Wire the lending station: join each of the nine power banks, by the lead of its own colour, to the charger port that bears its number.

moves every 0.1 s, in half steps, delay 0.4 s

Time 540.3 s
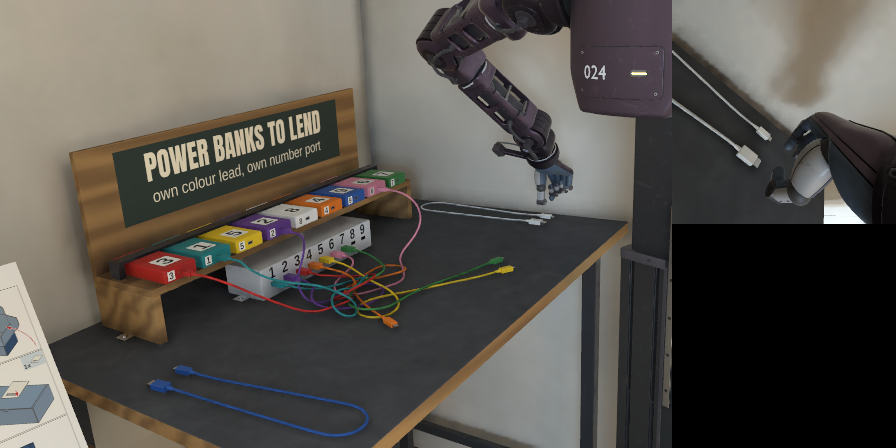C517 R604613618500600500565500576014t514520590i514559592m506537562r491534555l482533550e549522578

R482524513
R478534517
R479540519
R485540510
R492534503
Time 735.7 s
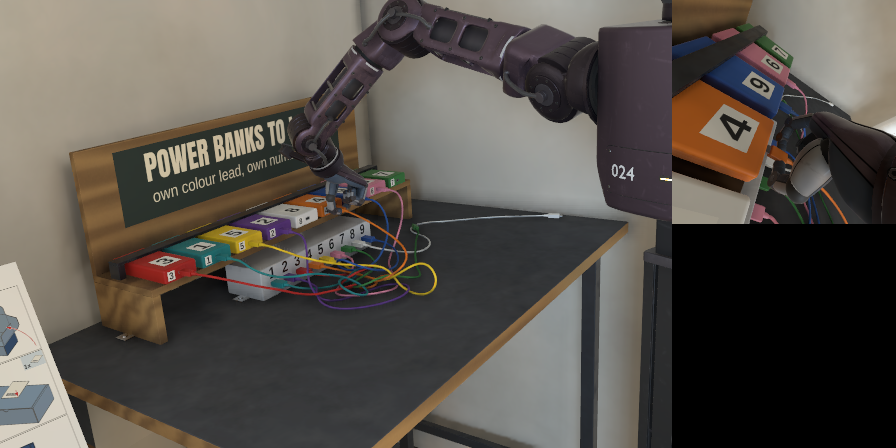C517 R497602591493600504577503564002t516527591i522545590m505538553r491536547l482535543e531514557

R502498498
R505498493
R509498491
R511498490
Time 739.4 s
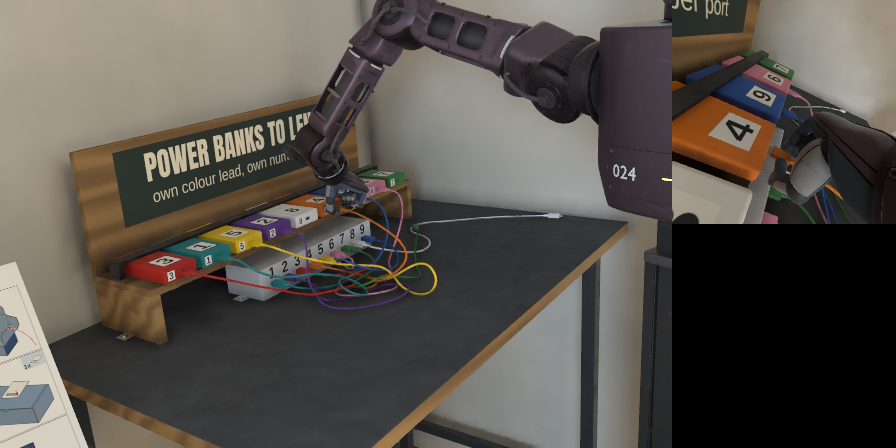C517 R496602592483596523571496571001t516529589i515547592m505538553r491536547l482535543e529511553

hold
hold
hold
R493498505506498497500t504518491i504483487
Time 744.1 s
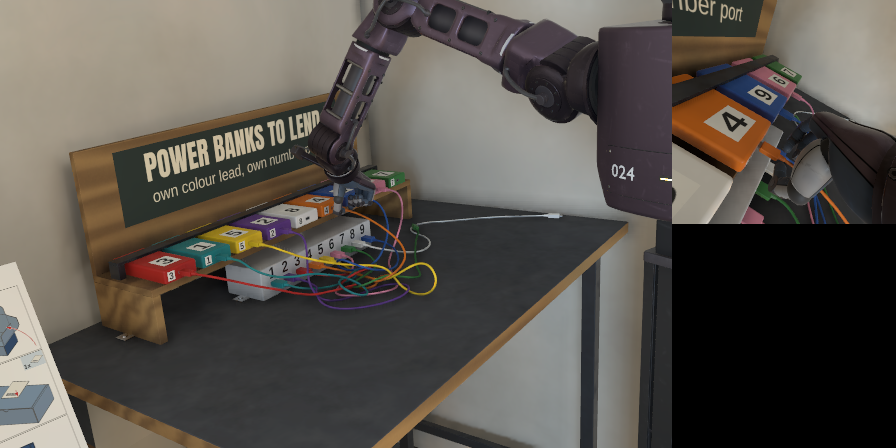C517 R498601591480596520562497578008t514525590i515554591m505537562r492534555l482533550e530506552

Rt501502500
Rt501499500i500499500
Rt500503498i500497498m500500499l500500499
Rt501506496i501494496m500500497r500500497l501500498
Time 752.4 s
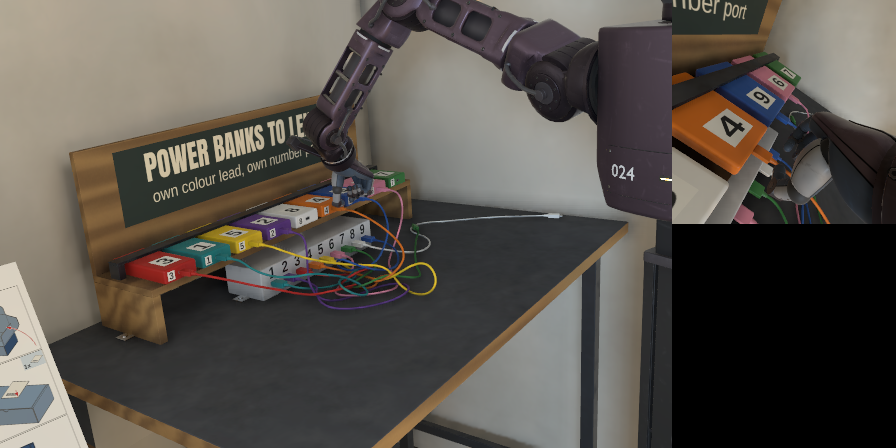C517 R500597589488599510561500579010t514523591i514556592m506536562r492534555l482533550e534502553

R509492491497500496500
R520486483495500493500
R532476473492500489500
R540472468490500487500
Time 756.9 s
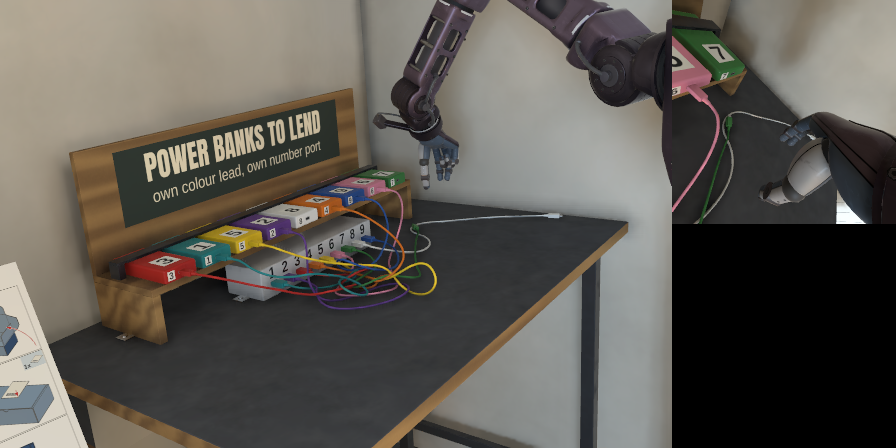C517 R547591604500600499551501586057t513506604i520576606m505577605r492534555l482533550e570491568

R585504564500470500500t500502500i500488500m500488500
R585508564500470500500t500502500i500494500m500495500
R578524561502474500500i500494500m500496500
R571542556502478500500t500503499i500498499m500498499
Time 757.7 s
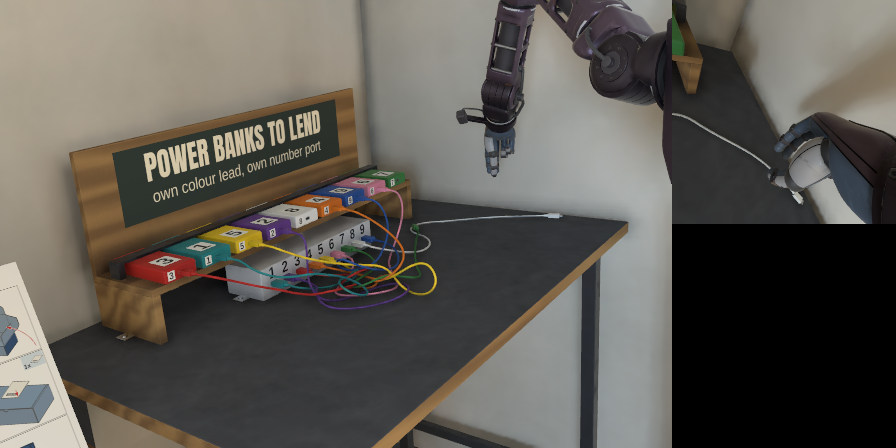C517 R582597631499600499512501599018t512524604i520555605m505555605r492534555l482533550e592494579

R504518501502500500500t500498501i500501501m500501501r500500501l500500501
R502504498i500502501m500503501l500500501
Rr500500502
hold
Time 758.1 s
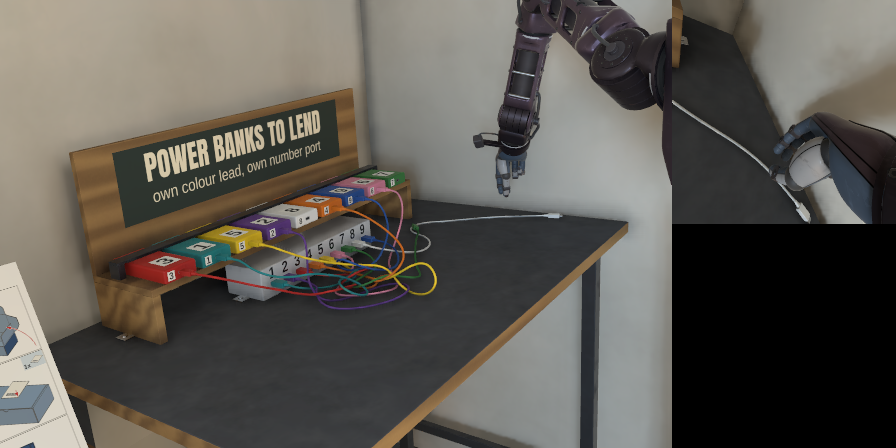C517 R586610636499600500508500600009t513530603i520551604m505551604r492534554l482533549e598506586

hold
hold
R504512501500506500500
R511526504500510500500
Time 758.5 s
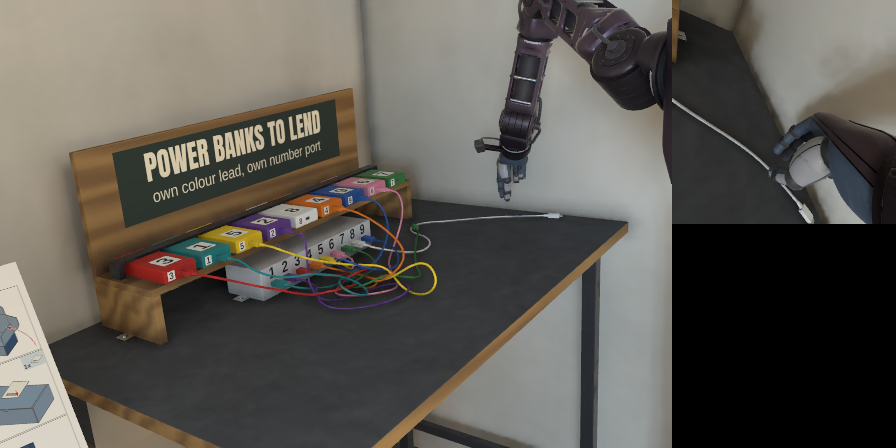C517 R586611636500600500508500600015t513526605i520553605m505554605r492534555l482533550e598506587

R513536508500512500500
R513536508500514500500
R509528505500510498500
R504520499
R502516498
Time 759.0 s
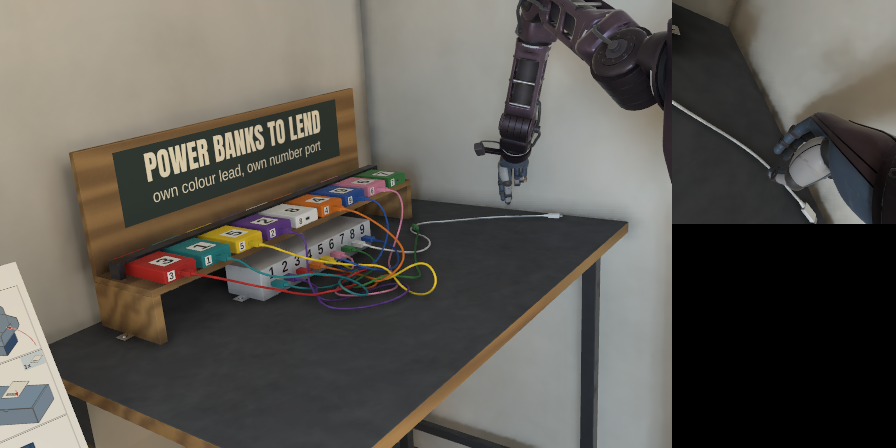C517 R587615637500600500513500599015t513525605i520553605m505554605r492534555l482533550e596511588

R502512498
R499508496
hold
hold
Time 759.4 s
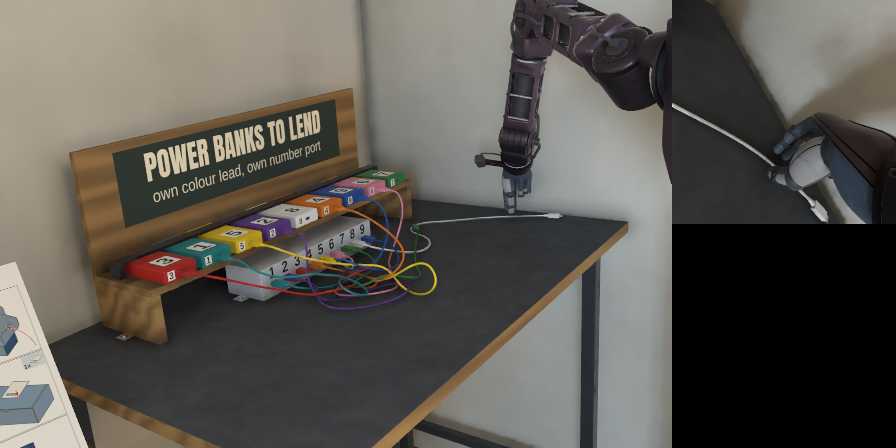C517 R589621638500600500519500598015t513525605i520553605m505554605r492534555l482533550e594516589

hold
Rt500505500i500495500m500495500
hold
Rt500506500i500495500
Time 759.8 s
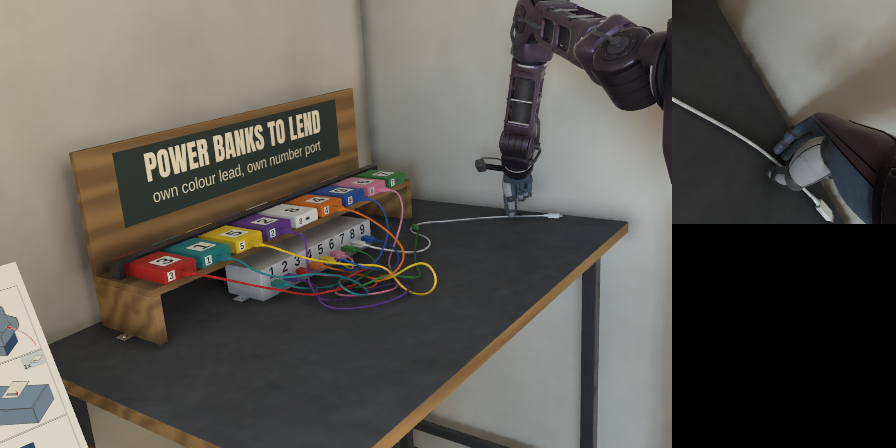C517 R589622638500600500518500598015t513526605i520553605m505554605r492534555l482533550e594517590

Rt500506500i500495500m500495500
Rt500506499i500495500m500495500
Rt500507499i500494500m500495500
Rt500507499i500494499m500495500
Rt500505500i500494499m500495500
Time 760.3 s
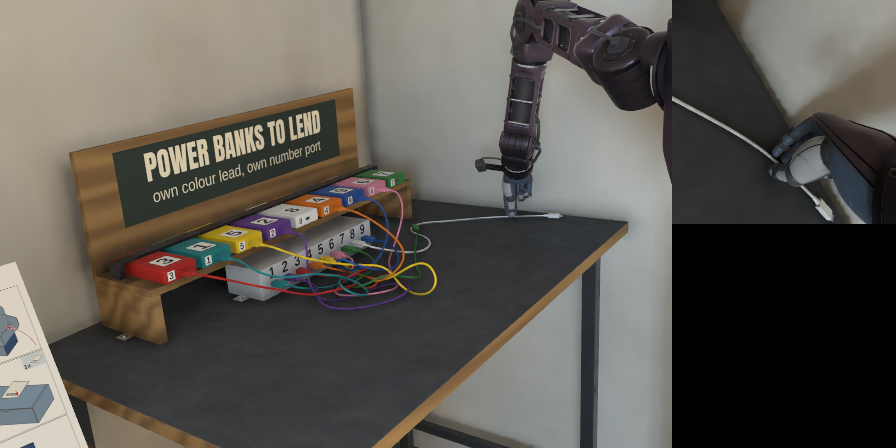C517 R589622638500600500518500598006t513529605i520548606m505549605r492534555l482533550e594517590

Rt500505500m500494500
Rt500506499
Rt500507498i499497499m499496498
Rt500513496i498495498m499494496r500500498l500500498
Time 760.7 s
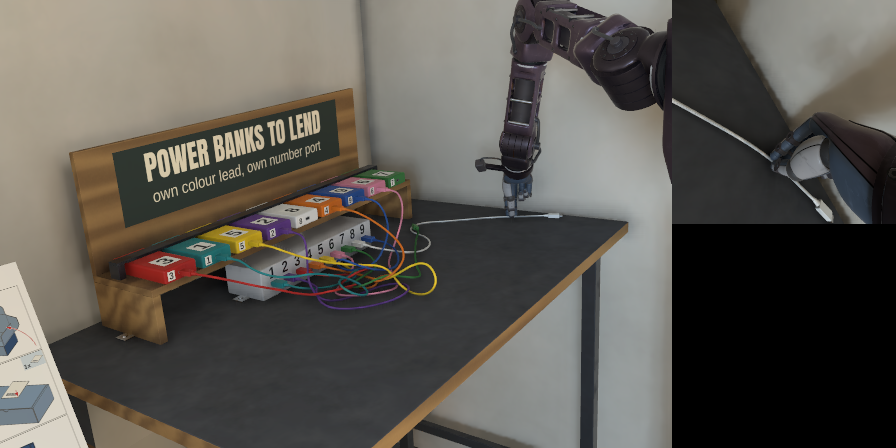C517 R589622638500600500518500598000t513534605i520542606m506544606r492534555l482533550e594517590

Rl501500498
Rr500500497
Ri498495498l501501498
Rt501512496m498493497r500500498
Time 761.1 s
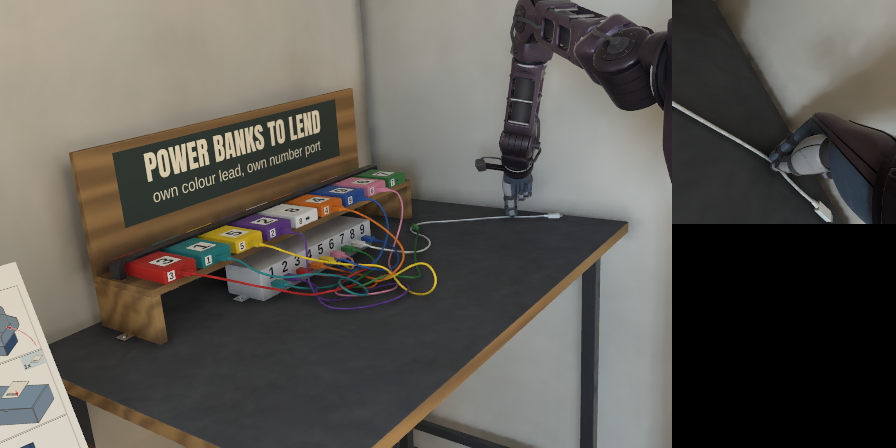C517 R589622638501600500518500598000t513535605i520541605m506542606r492534555l482533550e594517590

R497502494r500500498l500500498
R494502485m499493497r500500498l500500498
R489500469r500500498
R483500456500498500500r500500498l500500498
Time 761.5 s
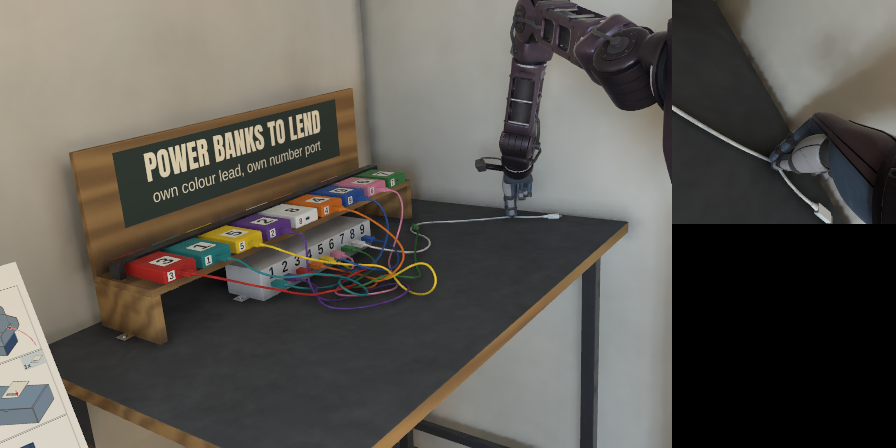C517 R589622638501600500518500598000t513537605i520540605m506542606r492534552l483534547e594517590

R478500449500496500500i498494498r500500498
R477500445500494500500r500501498l500501498
R479500445t501512496
R481500444500496502500
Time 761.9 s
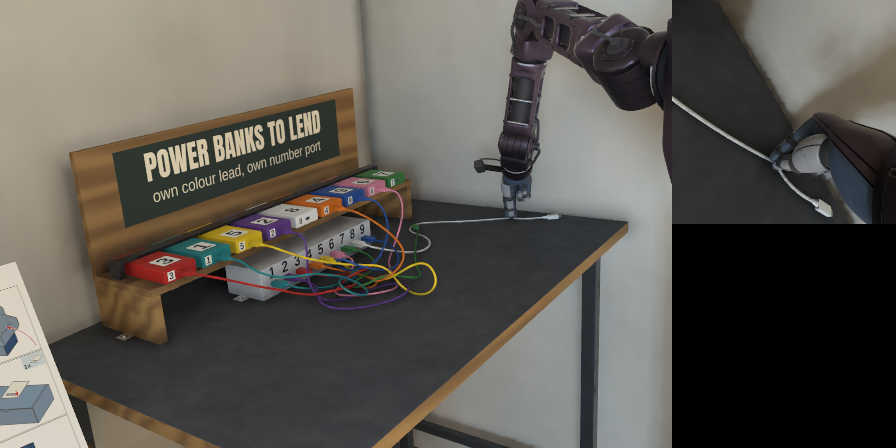C517 R587622634501600500518500598000t512537605i520541605m506542606r492534550l482534545e594515589

R483500442500496500500r499501499l500501499
R485500442500496500500t501513496
R485500444500496500500
R488500445m499493497r500501499
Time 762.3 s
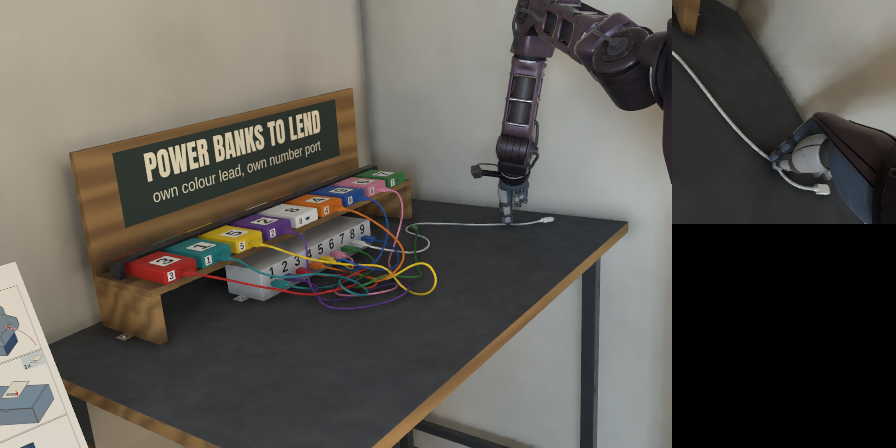C517 R583622623500600500515500599000t512537605i520540605m506541606r492534548l482534543e595514589

R489500443498496500500
R491500443i498494498
R491500443500498500500
R491500443500498500500m498493496
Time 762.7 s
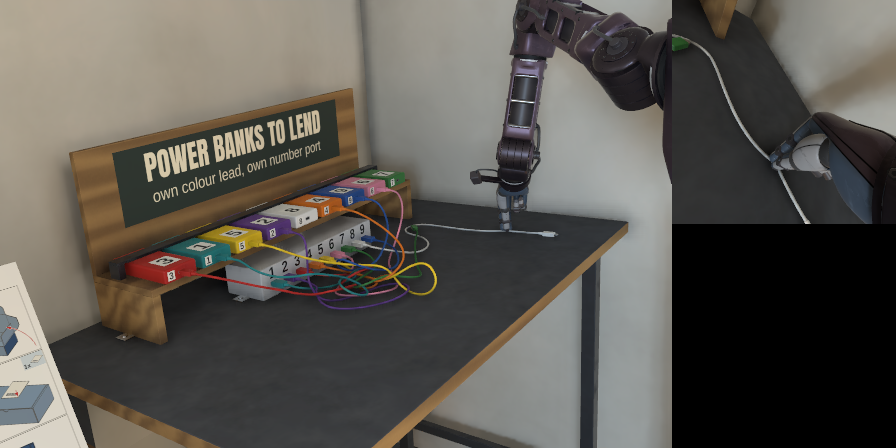C517 R580622611500600501512499599000t513537605i520540605m506541606r491535547l482535543e595514589

R491500445500496500500
R493500453
R495500464
R497500480
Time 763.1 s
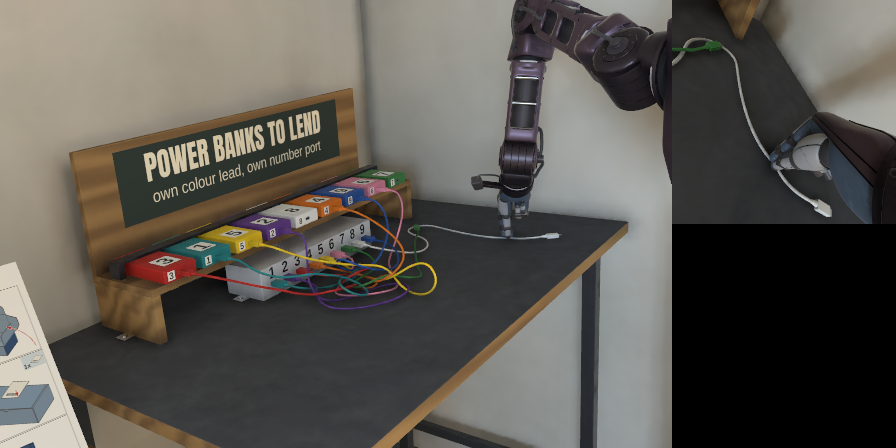C517 R579622600500600500510500599000t513536605i520540605m506541607r491536547l482535542e593515589

R499500492
hold
hold
hold
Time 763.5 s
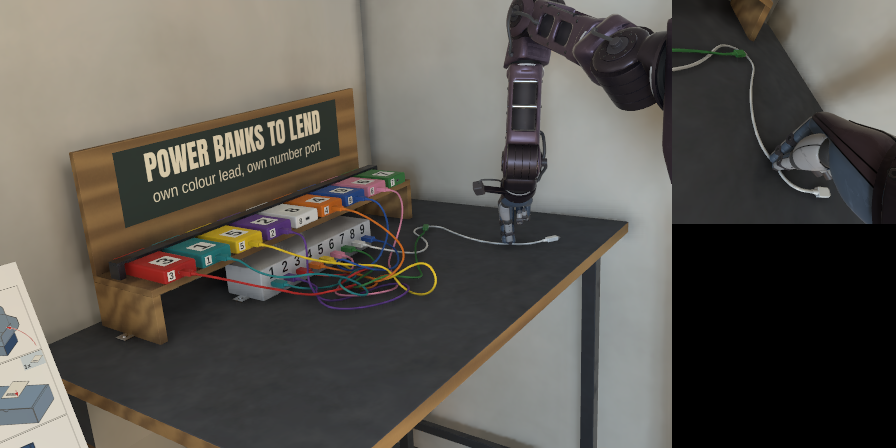C517 R577622592500600500509500600000t512537605i520540605m505541606r491536547l482535542e591517589

hold
hold
hold
hold
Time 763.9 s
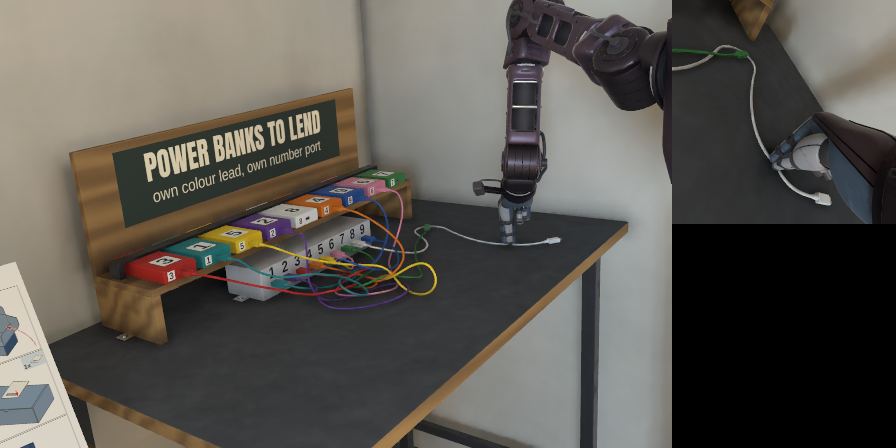C517 R577622592500600500509500600000t512537605i520540605m505541606r491536547l482535542e591517589

hold
hold
hold
hold
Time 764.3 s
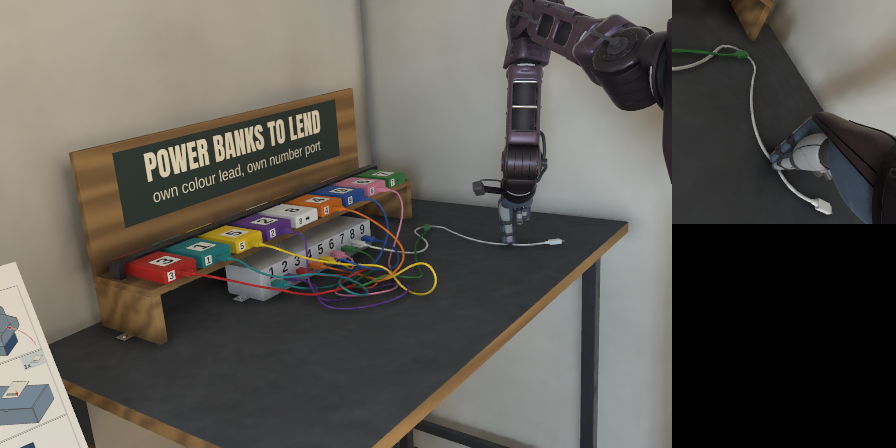C517 R577622592500600500509500600000t512537605i520540605m505541606r491536547l482535542e591517589

hold
hold
hold
hold
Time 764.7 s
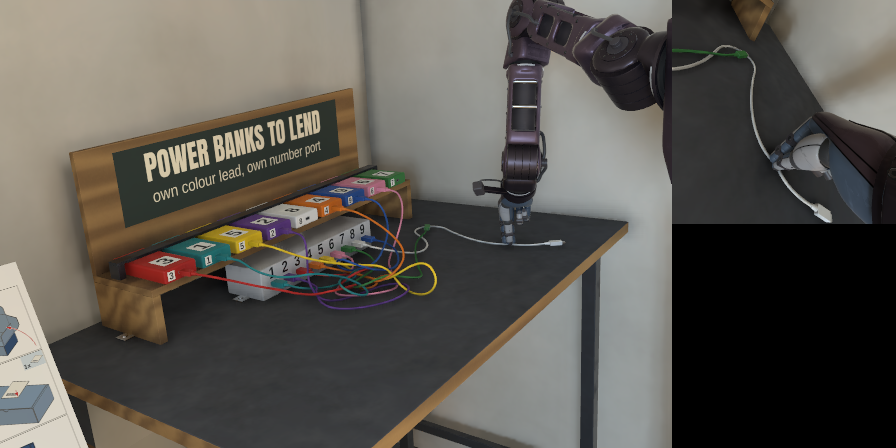C517 R577622592500600500509500600000t512537605i520540605m505541606r491536547l482535542e591517589

hold
hold
hold
hold
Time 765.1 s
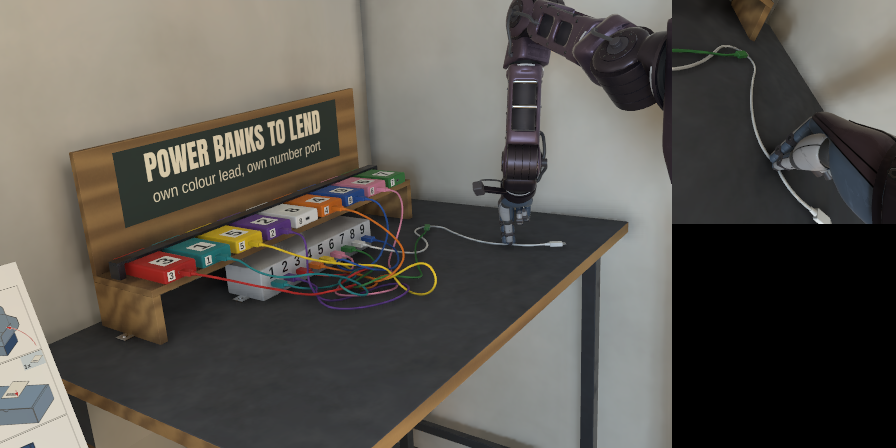C517 R577622592500600500509500600000t512537605i520540605m505541606r491536547l482535542e591517589

hold
hold
hold
Rt502511497i499496499m500495497r500500501l500500501
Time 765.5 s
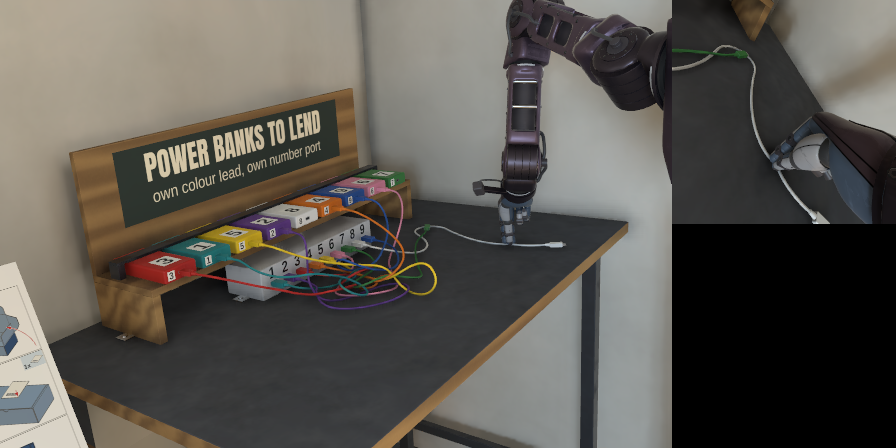C517 R577622592500600500509500600000t512537605i520540605m505541606r491536547l482535542e591517589

Rt501501499i500503500m500503498r500498502l501498502
Rt501490500i501512501m500512500r500499505l501497504
Rt501486499i500514501m501515499r500499507l501498506
Rt500485499i500517500m500512500r500499506
Rt500491499i500516499
Rt500497500i500512499r500500502
Ri500508499l500500501
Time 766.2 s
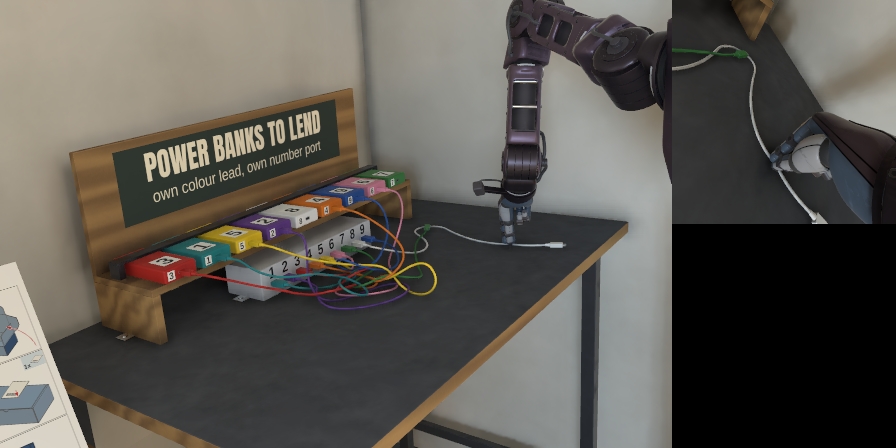C517 R577622592500600500509500600000t512534605i520543605m505547606r492534550l482533545e591517589

hold
Ri500497501
Ri500494502
Ri500494501
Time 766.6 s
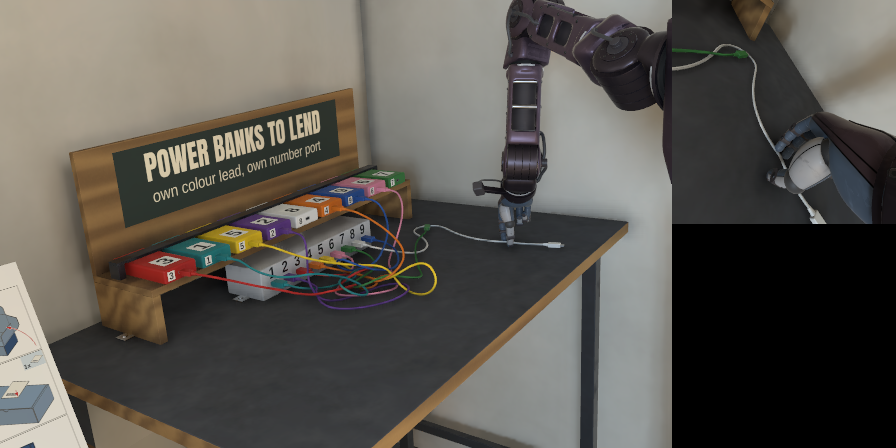C517 R577622592500600500509500600023t513522604i520560604m505556605r492534555l482533549e591517589

hold
R499500496i500497500
Ri500498500
hold
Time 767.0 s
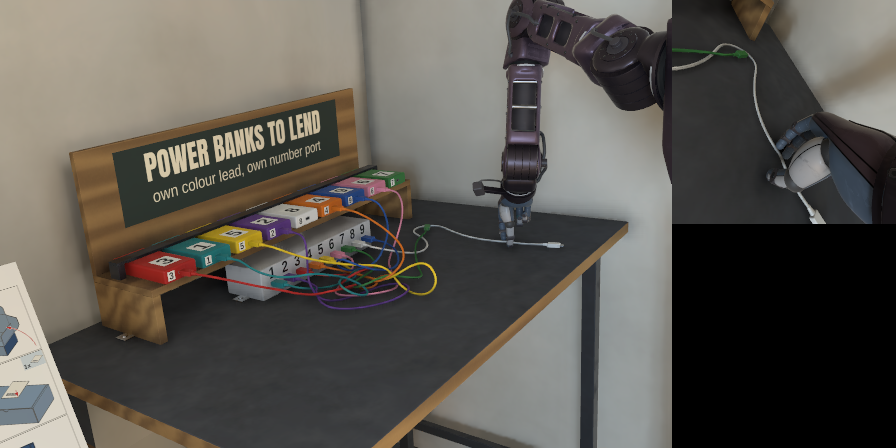C517 R577622592500600500509500600022t513523605i520559605m505556605r492534555l482533550e591517589

hold
R497502496
hold
hold
R499486496e516490502
